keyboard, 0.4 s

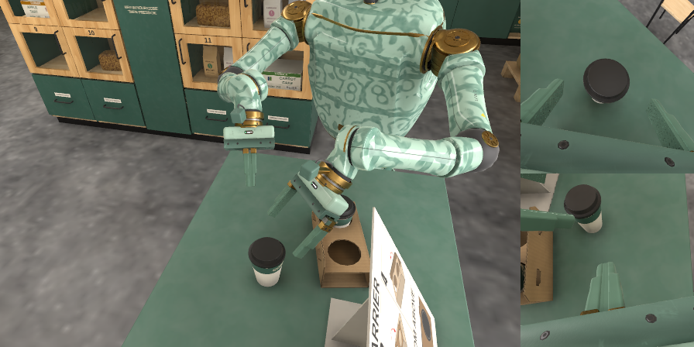R -38 534 629, 1 74 -67, -100 -1 -2, 0. L 34 540 488, -63 73 -27, -39 0 92, 105. Base. Camera 666, -2 63 78, 100 3 0

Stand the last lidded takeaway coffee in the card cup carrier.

L> a12 f13 s5
